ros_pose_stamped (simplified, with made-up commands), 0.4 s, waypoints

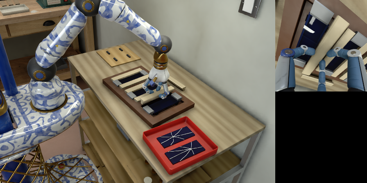R 482 -238 894, -1 1 -100, -2 100 1, 31, tips 0 -25 133, 18 14 131, -17 14 131. Base. Camera -147 -930 1592, 48 64 -59, 81 -58 3
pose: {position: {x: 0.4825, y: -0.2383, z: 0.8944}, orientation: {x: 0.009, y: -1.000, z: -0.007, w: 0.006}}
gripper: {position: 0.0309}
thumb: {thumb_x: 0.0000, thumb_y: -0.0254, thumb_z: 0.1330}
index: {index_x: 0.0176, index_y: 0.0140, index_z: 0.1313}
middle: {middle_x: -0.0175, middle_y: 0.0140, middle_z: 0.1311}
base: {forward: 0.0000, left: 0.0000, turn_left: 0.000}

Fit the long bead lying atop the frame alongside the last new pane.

pose: {position: {x: 0.4831, y: -0.2375, z: 0.8810}, orientation: {x: 0.009, y: -0.999, z: -0.016, w: 0.029}}
gripper: {position: 0.0159}
thumb: {thumb_x: 0.0000, thumb_y: -0.0178, thumb_z: 0.1293}
index: {index_x: 0.0138, index_y: 0.0084, index_z: 0.1282}
middle: {middle_x: -0.0145, middle_y: 0.0080, middle_z: 0.1291}
base: {forward: 0.0001, left: -0.0004, turn_left: 0.000}
